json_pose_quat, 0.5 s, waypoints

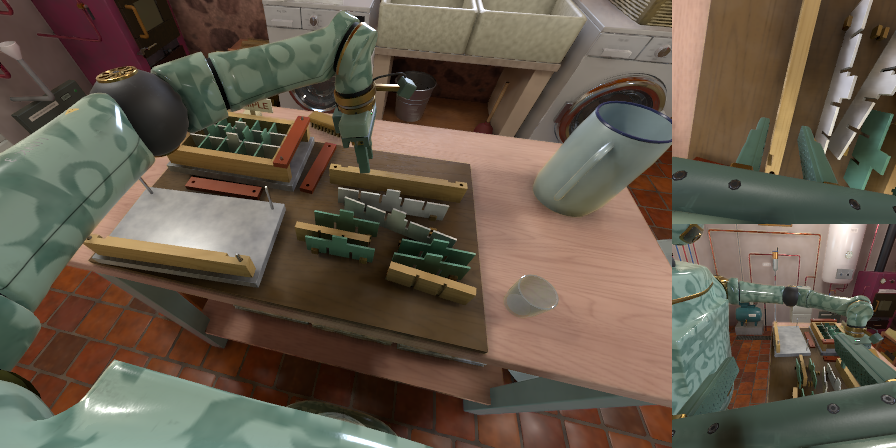R 327 -225 341, 4 99 -13, 97 -1 25, 110. L 596 54 86, 0 -22 -98, -100 -2 0, 34. Base. Camera 155 16 462, 58 13 -81, 22 -97 0
{"right": {"position": [0.327, -0.225, 0.341], "rotation": [0.389, -0.473, -0.586, -0.530], "gripper": 0.110}, "left": {"position": [0.596, 0.054, 0.086], "rotation": [0.077, 0.710, -0.696, 0.078], "gripper": 0.034}, "base": [0.000, 0.000, 0.000]}

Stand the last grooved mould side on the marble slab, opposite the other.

{"left": {"position": [0.596, 0.056, 0.045], "rotation": [0.071, 0.710, -0.696, 0.077]}}
